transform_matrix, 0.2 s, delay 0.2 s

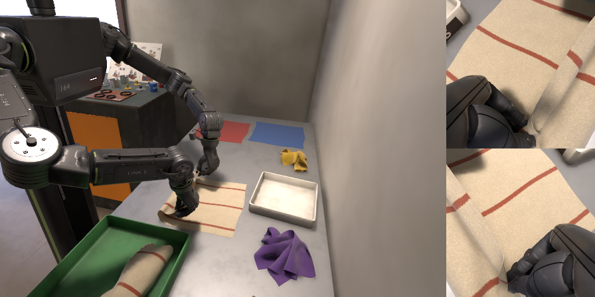R 483 -107 855, -57 1 -82, 77 34 -54, 0, tips 11 37 105, 19 42 105, 5 43 108, -11 38 102, -23 40 92. L 482 89 855, -58 -1 -82, -77 33 54, 0, tips 12 -32 105, 16 -42 105, 2 -38 106, -11 -38 102, -24 -40 92. Base. Camera 755 -643 1383, -22 85 -48, 97 26 3
right matrix: -0.279 0.772 -0.572 0.483 0.939 0.343 0.005 -0.107 0.200 -0.536 -0.820 0.855; gripper: 0.000; thumb: 0.011 0.037 0.105; index: 0.019 0.042 0.105; middle: 0.005 0.043 0.108; ring: -0.011 0.038 0.102; little: -0.023 0.040 0.092
left matrix: -0.270 -0.772 -0.575 0.482 -0.942 0.334 -0.006 0.089 0.197 0.540 -0.818 0.855; gripper: 0.000; thumb: 0.012 -0.032 0.105; index: 0.016 -0.042 0.105; middle: 0.002 -0.038 0.106; ring: -0.011 -0.038 0.102; little: -0.024 -0.040 0.092
base: 0.000 0.000 0.000

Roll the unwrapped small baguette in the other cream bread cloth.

right matrix: -0.277 0.767 -0.578 0.483 0.940 0.341 0.002 -0.107 0.199 -0.543 -0.816 0.852; thumb: 0.015 0.058 0.095; index: 0.016 0.028 0.099; middle: 0.004 0.034 0.102; ring: -0.011 0.039 0.102
left matrix: -0.268 -0.768 -0.582 0.481 -0.943 0.332 -0.004 0.089 0.196 0.548 -0.813 0.852; thumb: 0.015 -0.055 0.094; index: 0.016 -0.028 0.099; middle: 0.004 -0.032 0.101; ring: -0.011 -0.039 0.102; little: -0.023 -0.040 0.092
